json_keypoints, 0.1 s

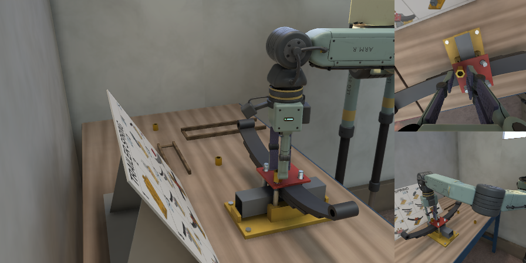R 755 169 139, 1 1 -100, -56 -83 -1, 27. Base. Camera 1268 666 515, -49 -78 -39, -84 54 -3
{"arm": {"points": [754.7, 168.1, 258.9, 768.4, 188.1, 139.1, 742.2, 149.4, 138.8]}, "base": [0.0, 0.0, 0.000]}

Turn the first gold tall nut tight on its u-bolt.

{"arm": {"points": [754.3, 165.8, 258.9, 757.2, 189.8, 139.1, 751.8, 143.4, 138.8]}, "base": [0.0, -0.1, 0.000]}
